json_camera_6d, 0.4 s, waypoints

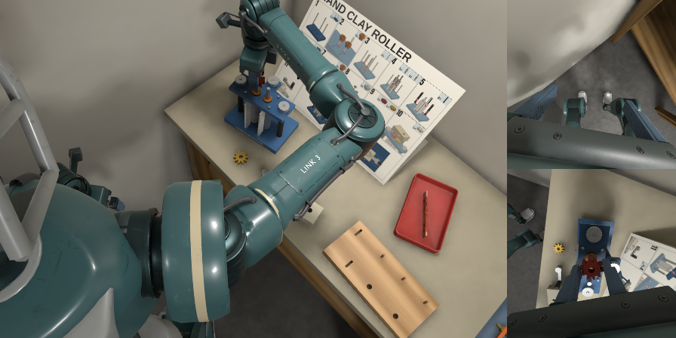R 8 -212 986, -2 45 89, 30 -85 44, 36. L -376 86 1018, -1 29 96, 99 13 -3, 110. Base. Camera 981, 3 -45 -89
{"right": {"position": [0.008, -0.212, 0.986], "rotation": [-0.953, -0.279, 0.121, 0.303, -0.847, 0.436], "gripper": 0.036}, "left": {"position": [-0.376, 0.086, 1.018], "rotation": [0.133, -0.949, 0.286, 0.991, 0.130, -0.027], "gripper": 0.110}, "base": [0.000, 0.000, 0.000]}

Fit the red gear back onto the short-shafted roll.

{"right": {"position": [0.008, -0.205, 1.001], "rotation": [-0.949, -0.291, 0.124, 0.315, -0.843, 0.436], "gripper": 0.033}, "left": {"position": [-0.377, 0.086, 1.018], "rotation": [0.133, -0.949, 0.286, 0.991, 0.131, -0.027], "gripper": 0.110}, "base": [0.000, 0.000, 0.000]}
